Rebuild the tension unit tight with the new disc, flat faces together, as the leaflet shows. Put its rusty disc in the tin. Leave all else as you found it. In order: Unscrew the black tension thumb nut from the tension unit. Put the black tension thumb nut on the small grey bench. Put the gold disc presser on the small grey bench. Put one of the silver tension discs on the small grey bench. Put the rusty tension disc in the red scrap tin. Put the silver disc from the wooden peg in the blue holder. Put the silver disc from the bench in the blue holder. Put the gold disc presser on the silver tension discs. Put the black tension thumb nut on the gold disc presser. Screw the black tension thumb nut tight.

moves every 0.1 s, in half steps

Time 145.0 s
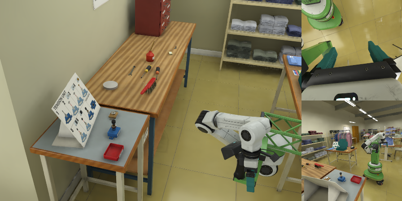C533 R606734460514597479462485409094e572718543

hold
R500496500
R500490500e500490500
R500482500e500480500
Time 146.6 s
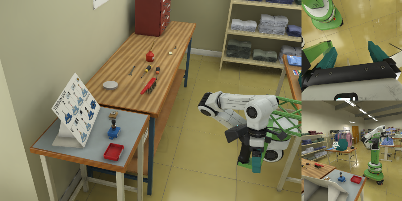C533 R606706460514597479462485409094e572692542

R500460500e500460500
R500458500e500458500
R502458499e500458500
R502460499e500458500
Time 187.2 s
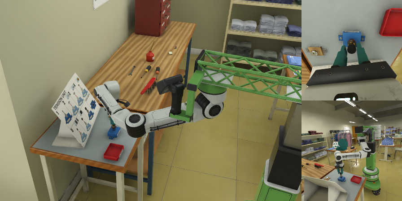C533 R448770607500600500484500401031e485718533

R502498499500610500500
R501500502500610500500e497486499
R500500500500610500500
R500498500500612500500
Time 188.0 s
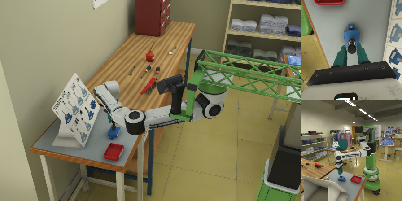C533 R449770607500600500401500511031e484713533

R500498500500604500482
R500498500500566500500
hold
R500500500501504502500
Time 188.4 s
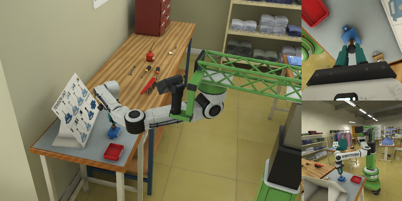C533 R448770607500600500418500557024e484712533

hold
hold
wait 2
R502498499500454500500e500500500
R502498499500410500500
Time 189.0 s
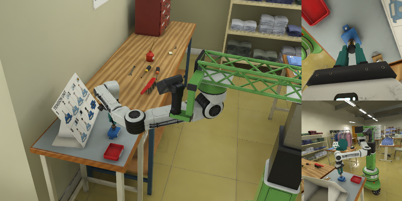C533 R448770607500600500412500547024e484712533

R502498499500390500500e500502500
R502498499500388500500
R502498499500388500500
R502498499500388500500e501508502
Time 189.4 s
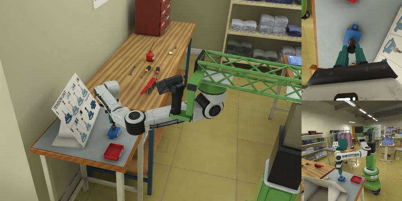C533 R448770607500600500405500469024e484714533

R502498499500388500500
R502496499500388500500
R502496499500388500500e501510502
R502496499500388500500
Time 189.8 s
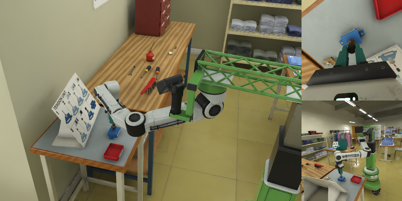C533 R448769607500600500458500409024e485716533

R502496499500390500500e501508502
R502496499500390500500
R502496499500388500500e500508504
R502496499500388500500
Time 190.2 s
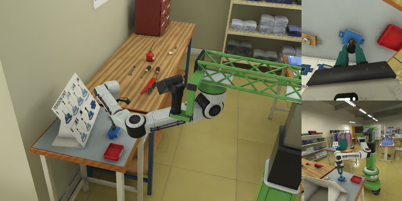C533 R448769607500600500527500404024e485719533

R502494499500388500500
R502494499500388500500e502510504
R502494499500388500500
R502494499500390500500
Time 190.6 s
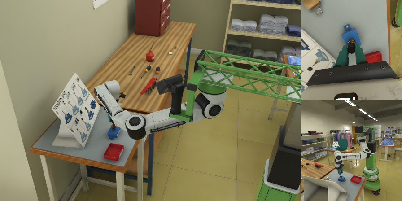C533 R448769607500600500593500464024e485722534

R502494499502390499500e502512504
R500496500500396500500
R500498500500434500500
R502498499500474500500
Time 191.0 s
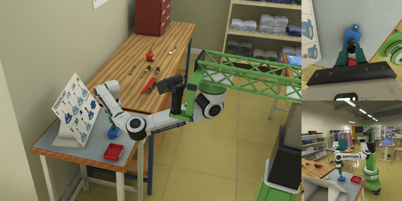C533 R449769607500600500596500528024e486724535

hold
hold
R500490500
R501482502500510500500
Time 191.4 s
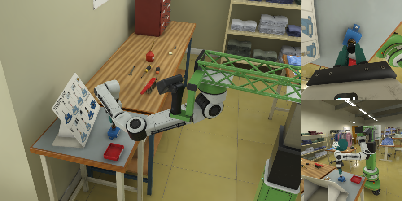C533 R449768607500600500595500533024e486724535

R506480504500548500500
R511488510500590500500e495478498
R517496514500612500500e494478501
R521500517500616500500e495484504
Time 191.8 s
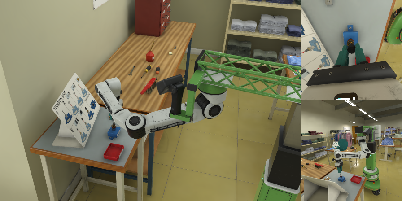C533 R451765609500600500598500478024e485720535

R523506520500616500500e496488506
R524508524500616500500
R526512523499616498500
R526514523499616498500e498498510
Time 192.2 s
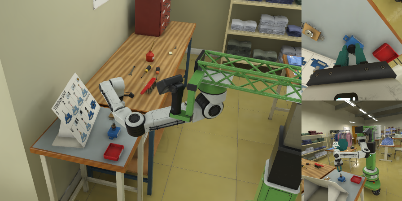C533 R456767614500600500548500412024e484719537

R525516521500616500500e497494508
R524516520500616500500e497494508
R523518520500616500500e498498510
R522520519500616500500e498498510
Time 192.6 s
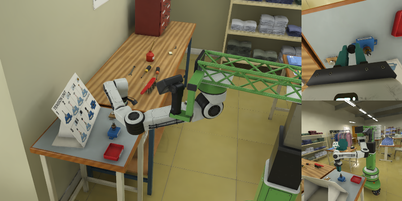C533 R461771618500600500465500406024e484718539

R522524519500618500500e498500510
R521524517500618500500e498500510
R519524518500616500500e499502512
R516524515500616500500e499502512
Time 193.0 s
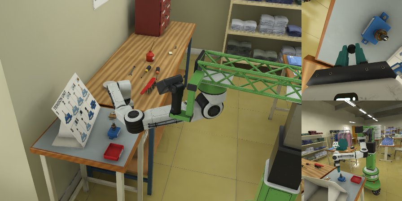C533 R465776622500600500406500466024e483718541

R515528513500616500500e499500507
R513526509500616500500e499500507
R510524508500616500500e499500507
R508524507500616500500e499500507
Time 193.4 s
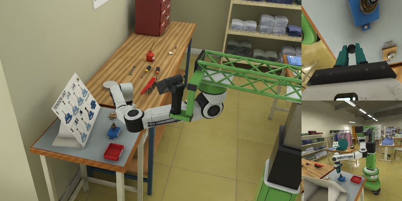C533 R468782624500600500413500548024e483718543

R504522505500616500500e499500507
R503520503500618500500e499496503
R503518501500618500500e499496503
R503516501500616500500e499496503
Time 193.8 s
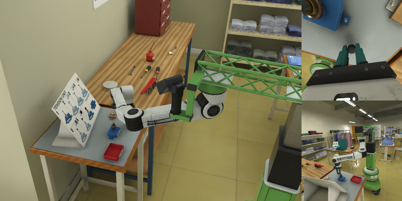C533 R469787625500600500480500598024e483718544

R501514502500616500500e499496503
R501512502500608500500e499496503
R500512500500570500500
R502512499
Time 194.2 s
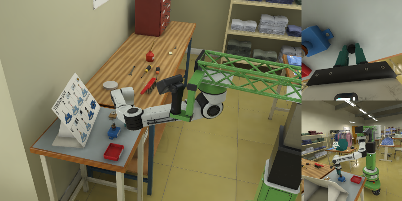C533 R469790625500600500549501587024e483717545

R502510499
R500506500500500500516
hold
hold
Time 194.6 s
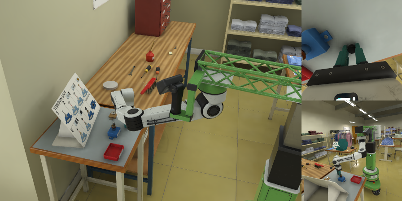C533 R469791625500600500551501586024e483718545

hold
hold
hold
hold
hold
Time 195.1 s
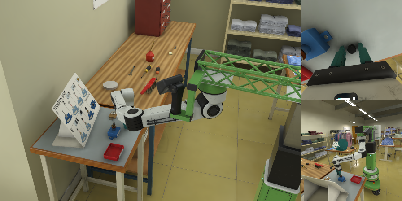C533 R469791625500600500551501586040e483718545

R494466501511498519506
R487432500521494536500
R475410489525492544500
R467408480524492546500e509444430
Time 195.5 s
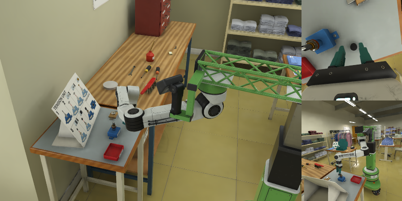C533 R466780624479597511548500588046e483712536

R455414464524494546500e519466418
R444428451523494545500e532516412
R436454444521492545500e539540409
R439474445522492547500e543536421
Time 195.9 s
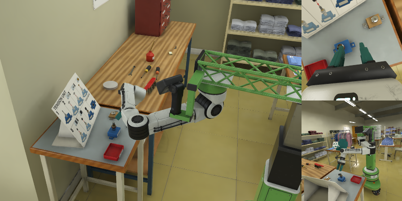C533 R455765615447581525543500590046e489711518

R450496455520492548500
R463508468518492544500
R483508486513496529500
R496502495
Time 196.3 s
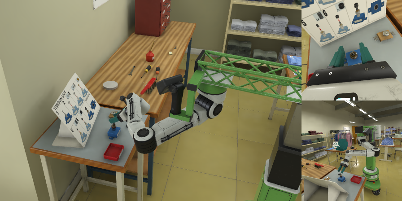C533 R447765608425559531539500592046e496720507

hold
hold
R500514500498500501484
R500528500
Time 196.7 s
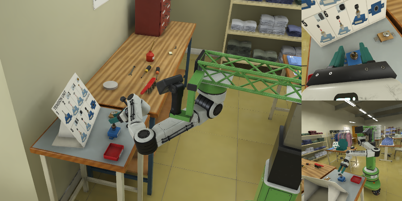C533 R446765608425558532539500592046e497721507

R500536500
R502532499
R502524499
R500514500
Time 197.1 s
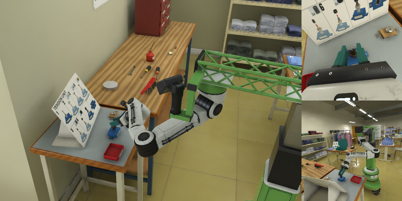C533 R447772608425558531539500592030e497725507

hold
hold
R500498500500498500479
hold
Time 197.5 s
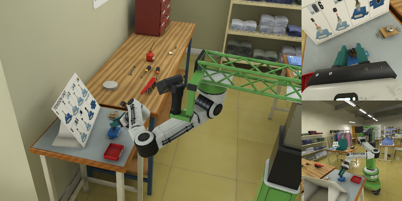C533 R446773608425558531539500592030e497725508

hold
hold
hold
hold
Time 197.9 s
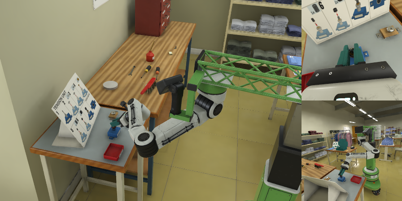C533 R446773608424558531538500593017e497725508

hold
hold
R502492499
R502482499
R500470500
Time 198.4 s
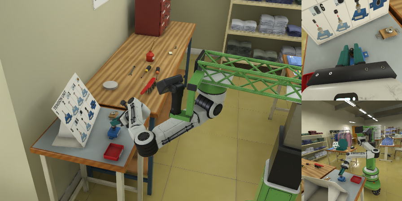C533 R447771608424558531538500593017e497724508

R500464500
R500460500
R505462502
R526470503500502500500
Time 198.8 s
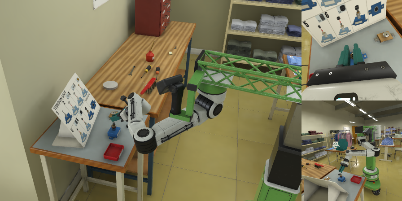C533 R447763608424558531538500592010e496719507

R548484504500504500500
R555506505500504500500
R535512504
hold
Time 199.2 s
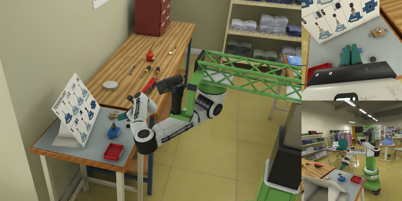C533 R456763609425558533540500592008e496720507

hold
R478498499500500500538
R456498496500498500500
R452500496
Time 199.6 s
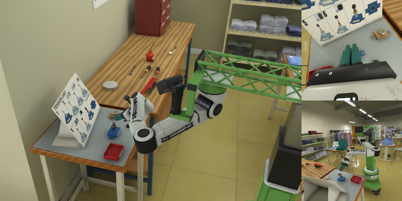C533 R450763608425558532539500592011e496719507

R463504497500498500500
R479504498
hold
hold
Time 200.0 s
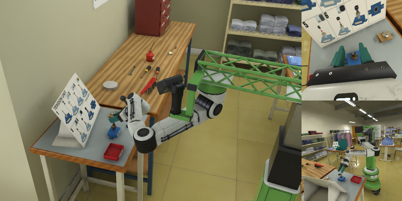C533 R446764608425558531539500592046e496719507

hold
hold
hold
R500516500500500500484
R500532500
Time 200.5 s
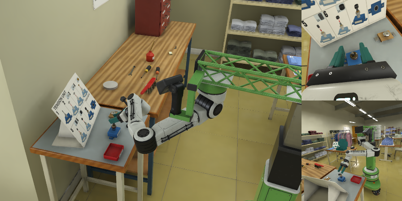C533 R446766608425558531539500592046e496719507

R500538500
R502534499
R502526499
R499514498
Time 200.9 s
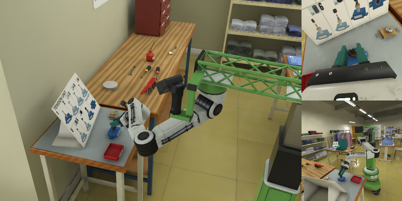C533 R447773608425558531539500592030e497724508

R499506498
hold
hold
R500498500500500500480
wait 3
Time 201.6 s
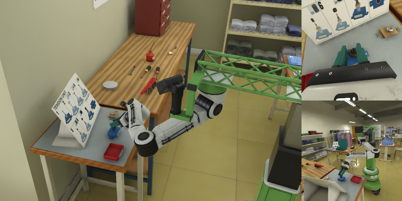C533 R446773608425558531539500592030e497724508

hold
hold
hold
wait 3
R501490502
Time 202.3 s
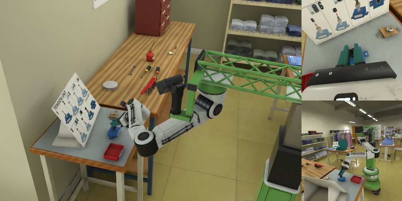C533 R446773608425558531539500592017e497724508

R501480502
R502470499
R500464500
R500462500
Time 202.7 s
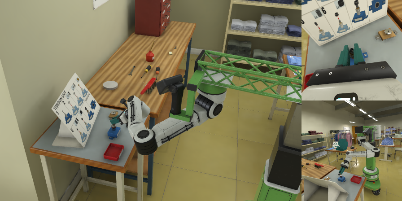C533 R446768608425558531539500592017e496720507

R504462500
R527470501502502499500
R548484504
R561510507500504500500
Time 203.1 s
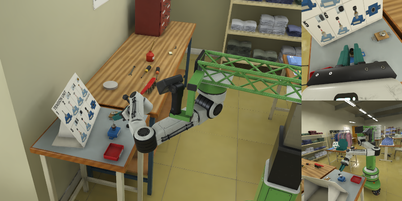C533 R450762608425558532539500592017e496717506

R562536506e509540500
R553556504500504500500
R539566504
R525572502500504500500
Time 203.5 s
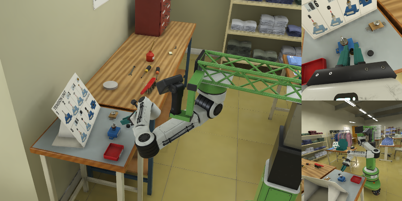C533 R463772609426558534542500591017e499726507

R516572501
R509560500500504500500
R505546502500504500500
R503532501
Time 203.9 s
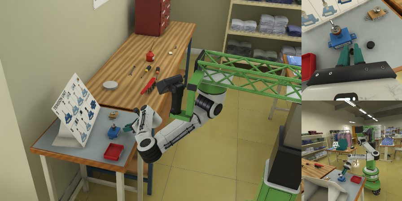C533 R465785610427558536545500590017e501733507

R502520499
R502510499
R500506500500500500523
hold
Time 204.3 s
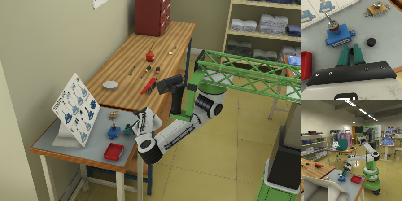C533 R465788610427558537545500589017e502735507

hold
hold
hold
hold
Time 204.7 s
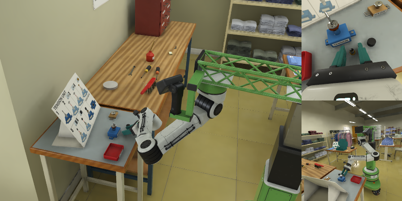C533 R465788610427558537545500589040e502735507

hold
hold
R497462499500498500506
R493424499500496500500e485464496
R479402498499496498500e479446498
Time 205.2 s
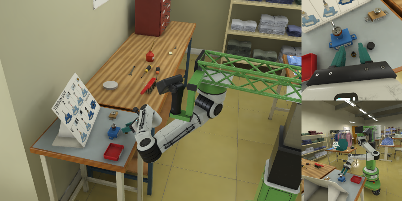C533 R464781610426558536543500590040e500731506

R461404496499496498500
R438426495500496500500
R423462496500496500500
R433500494500494500500
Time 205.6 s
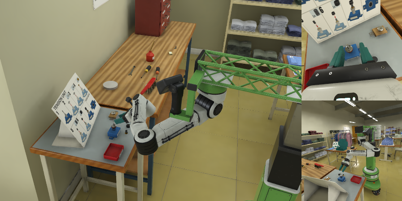C533 R452766609426558533541500591046e497720507

R455522494
R481522498501498502500
hold
R500500500
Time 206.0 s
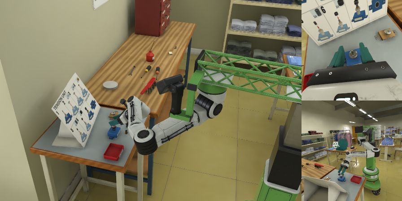C533 R447769608425558532539500592046e496721507

hold
R500502500500500500493
R500516500
R500530500
R502528499
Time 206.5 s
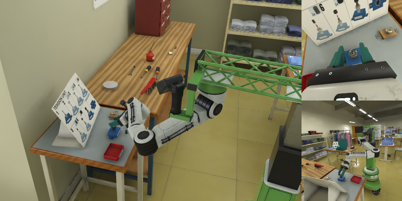C533 R446772608425558532539500592042e497723508

R502516499
hold
hold
R500500500500500500481
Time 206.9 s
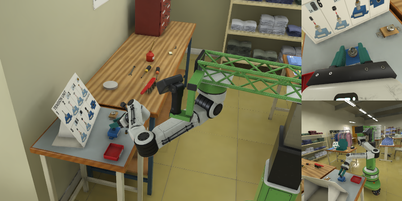C533 R446775608425558532539500592039e497724508

hold
hold
hold
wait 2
R501490502
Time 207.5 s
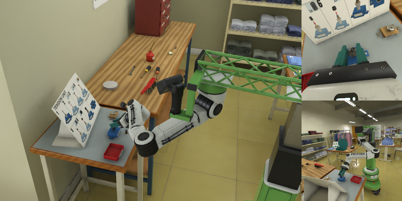C533 R446775608425558532539500592028e497724508

R501480502
R500468500
R499460498
R500456500
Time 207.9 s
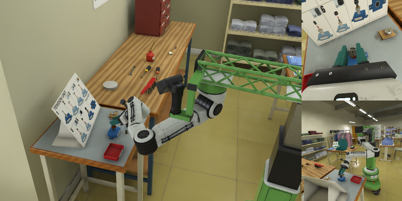C533 R446769608425558532539500592028e496721507

R504458498e497480495
R520470482500498500500
R537488465
R544512457500498500500
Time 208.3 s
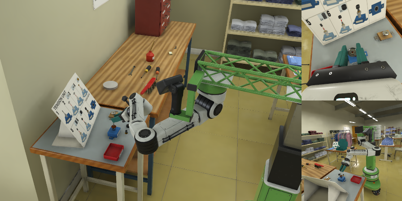C533 R450763604425558531538500593028e498718504

R547534458500496500500
R540552464500496500500
R533564471500496500500
R521570479
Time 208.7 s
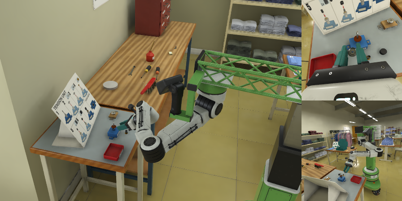C533 R459773597424558529535500594028e505724497

R516568486499496498500
R509558491e519542502
R503546497500496500500
R501532497
